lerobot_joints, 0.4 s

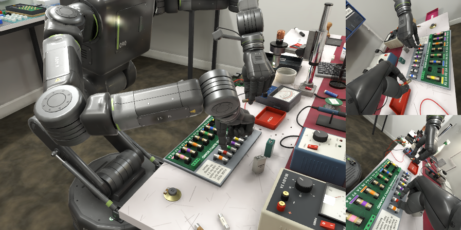R joints 76 46 -62 87 102 -75 -50, 534 -181 52, -1 1 -100, 10 100 1, 3, tips 15 33 124, 16 59 125, 6 44 74, -10 40 66, -21 39 60. L joints 101 31 -93 101 77 -53 24, 529 6 89, 0 0 -100, -63 78 0, 0, tips 16 -35 124, 16 -56 126, 7 -45 64, -10 -43 57, -22 -42 52. Torso joints 178. Base. Camera 725 -779 516, -43 73 -53, 87 50 -1
{"right_j1.pos": 76.3, "right_j2.pos": 46.1, "right_j3.pos": -61.7, "right_j4.pos": 87.1, "right_j5.pos": 102.0, "right_j6.pos": -74.9, "right_j7.pos": -50.3, "right_grip.pos": 3, "right_thumb_x.pos": 15.3, "right_thumb_y.pos": 33.2, "right_thumb_z.pos": 124.3, "right_index_x.pos": 15.8, "right_index_y.pos": 59.2, "right_index_z.pos": 125.3, "right_middle_x.pos": 6.5, "right_middle_y.pos": 43.8, "right_middle_z.pos": 74.1, "right_ring_x.pos": -10.0, "right_ring_y.pos": 40.3, "right_ring_z.pos": 65.9, "right_little_x.pos": -21.3, "right_little_y.pos": 38.8, "right_little_z.pos": 59.6, "left_j1.pos": 101.4, "left_j2.pos": 31.1, "left_j3.pos": -92.8, "left_j4.pos": 101.2, "left_j5.pos": 76.6, "left_j6.pos": -52.9, "left_j7.pos": 24.0, "left_grip.pos": 0, "left_thumb_x.pos": 16.0, "left_thumb_y.pos": -35.3, "left_thumb_z.pos": 124.1, "left_index_x.pos": 15.9, "left_index_y.pos": -56.5, "left_index_z.pos": 125.8, "left_middle_x.pos": 6.9, "left_middle_y.pos": -44.8, "left_middle_z.pos": 63.9, "left_ring_x.pos": -10.3, "left_ring_y.pos": -42.5, "left_ring_z.pos": 57.0, "left_little_x.pos": -21.6, "left_little_y.pos": -41.6, "left_little_z.pos": 51.7, "t1.pos": 178.2, "forward.pos": 0.0, "left.pos": 0.0, "turn_left.pos": 0.0}

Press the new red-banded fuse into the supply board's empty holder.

{"right_j1.pos": 76.7, "right_j2.pos": 45.7, "right_j3.pos": -62.0, "right_j4.pos": 86.4, "right_j5.pos": 101.9, "right_j6.pos": -75.8, "right_j7.pos": -51.3, "right_grip.pos": 3, "right_thumb_x.pos": 15.2, "right_thumb_y.pos": 33.8, "right_thumb_z.pos": 124.2, "right_index_x.pos": 15.7, "right_index_y.pos": 59.2, "right_index_z.pos": 125.5, "right_middle_x.pos": 6.4, "right_middle_y.pos": 43.7, "right_middle_z.pos": 73.6, "right_ring_x.pos": -10.2, "right_ring_y.pos": 40.1, "right_ring_z.pos": 65.3, "right_little_x.pos": -21.5, "right_little_y.pos": 38.6, "right_little_z.pos": 58.9, "left_j1.pos": 102.0, "left_j2.pos": 32.4, "left_j3.pos": -95.1, "left_j4.pos": 100.7, "left_j5.pos": 62.5, "left_j6.pos": -60.5, "left_j7.pos": 52.6, "left_grip.pos": 0, "left_thumb_x.pos": 16.9, "left_thumb_y.pos": -42.0, "left_thumb_z.pos": 122.3, "left_index_x.pos": 17.0, "left_index_y.pos": -50.4, "left_index_z.pos": 123.7, "left_middle_x.pos": 6.8, "left_middle_y.pos": -44.8, "left_middle_z.pos": 64.6, "left_ring_x.pos": -10.4, "left_ring_y.pos": -42.6, "left_ring_z.pos": 57.1, "left_little_x.pos": -21.4, "left_little_y.pos": -40.6, "left_little_z.pos": 52.9, "t1.pos": 178.3, "forward.pos": 0.0, "left.pos": 0.2, "turn_left.pos": 0.0}
